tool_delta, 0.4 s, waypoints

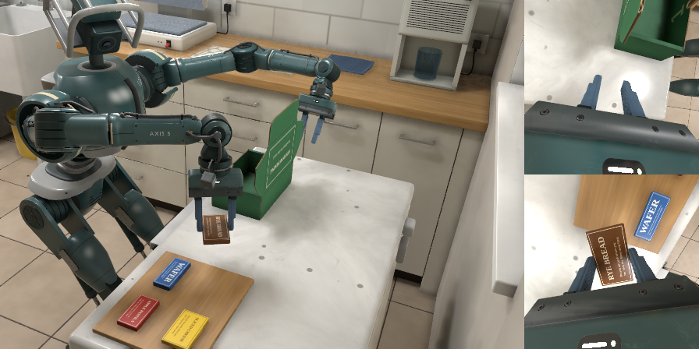R -67 641 888, 2 98 -18, -99 -1 -15, 56. L 168 646 1353, -25 84 -48, -91 -3 41, 34. Base. Camera 748, 3 50 87, 100 -5 0

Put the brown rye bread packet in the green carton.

R407490479509499445498 L500500500 B500500500
